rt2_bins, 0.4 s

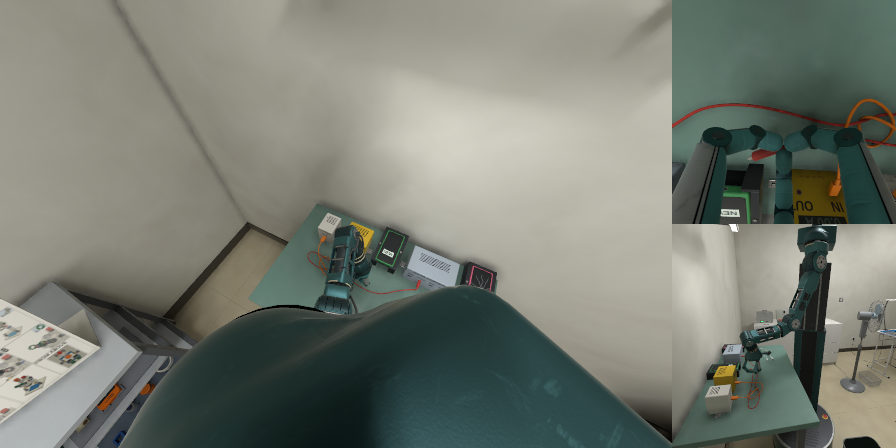R 284 -298 40, 4 -4 -100, 100 0 4, 5, tips 0 -11 135, 8 5 135, -10 6 136. Base. Head -38 57. Camera 85 -43 896, 43 -33 -84, -61 -79 0

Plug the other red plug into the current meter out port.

0 138 131 133 130 131 215 253 128 128 128 129 128 129 129 127 128 128 128 128 128 128
